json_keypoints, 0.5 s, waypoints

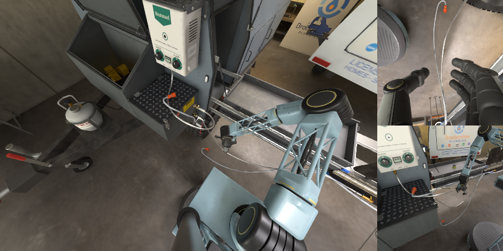R 522 216 848, 25 -22 -94, 96 20 20, 51, tips 0 -39 176, 30 35 179, 0 36 178, -30 36 178. Base. Camera -6 245 1854, 41 31 -86, 61 -80 0
{"arm": {"points": [492.2, 242.6, 960.7, 487.4, 208.9, 840.3, 555.9, 222.9, 854.8], "thumb": [0.0, -38.5, 176.3], "index": [30.3, 35.5, 178.6], "middle": [0.0, 36.1, 178.1], "ring": [-30.3, 36.0, 178.4]}, "base": [0.0, 0.0, 0.000]}

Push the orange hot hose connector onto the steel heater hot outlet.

{"arm": {"points": [492.5, 242.7, 836.1, 487.6, 209.0, 715.6, 556.4, 223.0, 730.2], "thumb": [0.0, -38.8, 176.3], "index": [30.3, 35.6, 178.6], "middle": [0.0, 35.4, 178.0], "ring": [-30.3, 35.3, 178.4]}}
